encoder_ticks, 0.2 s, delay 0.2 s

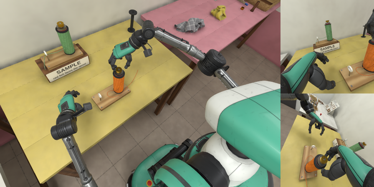R joints 104 13 -70 65 91 -72 -14, 621 65 203, 0 1 -100, 43 90 0, 38, tips 15 22 124, 25 78 126, 6 72 125, -10 41 66, -22 39 59. L joints 30 40 7 108 59 -69 21, 597 298 115, 23 -48 -85, -97 -8 -21, 67, tips 15 -5 124, 24 -87 125, 6 -87 126, -10 -40 66, -21 -39 60. Torso joints 158. Base. Camera 214 343 777, 35 -40 -85, -59 -80 13
3234,2198,1252,2786,3083,1226,1886,38,15,22,124,25,78,126,6,72,125,-10,41,66,-22,39,59,2392,2502,2130,3275,2718,1259,2290,67,15,-5,124,24,-87,125,6,-87,126,-10,-40,66,-21,-39,60,158,0,0,2048

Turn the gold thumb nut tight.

3237,2180,1257,2732,3083,1220,1851,32,16,23,125,23,67,125,6,71,126,-10,41,65,-21,39,59,2391,2502,2132,3273,2721,1259,2287,67,15,-5,124,24,-88,125,6,-88,126,-10,-40,65,-21,-39,59,158,0,0,2047
